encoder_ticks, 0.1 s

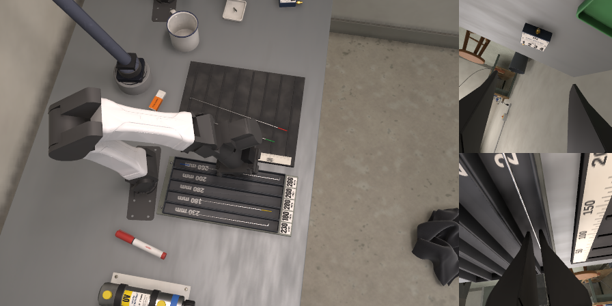R joints 11 -19 145 29 99 16, 295 -269 16, 45 -7 -89, 13 99 -1, 9. L joints -3 -41 139 37 87 9, 301 296 123, 72 -2 -70, -12 98 -15, 75. Camera 303 -595 1032, -2 35 -94, 100 4 -1
2171,1830,3694,2373,3170,2233,9,2014,1578,3625,2469,3035,2149,75

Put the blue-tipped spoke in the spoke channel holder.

2171,1818,3674,2419,3170,2233,9,2014,1578,3625,2469,3035,2149,75
